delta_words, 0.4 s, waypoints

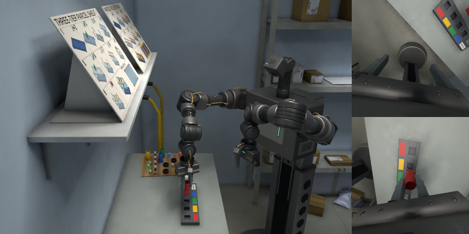R 48 893 1316, 0 100 1, -94 0 -35, 27. L 316 774 1249, 0 100 0, -50 0 87, 110. Base. Camera 1060, 0 37 93, 100 1 0

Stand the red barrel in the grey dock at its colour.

R down 12 near 62 tipaway 0 close 4 L right 1 B500500499
